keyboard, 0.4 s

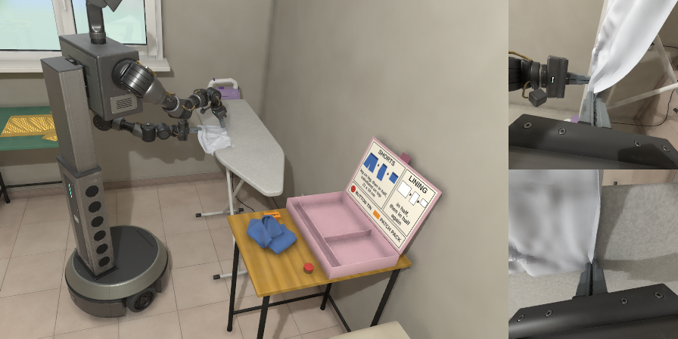R -99 951 1991, 30 94 15, -47 1 88, 2. L -229 953 1909, 90 9 43, -8 100 -4, 2. Base. Camera 1049, 5 53 85, 100 -9 0

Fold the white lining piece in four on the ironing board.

R> d2 r5 w2 z2 L> x2
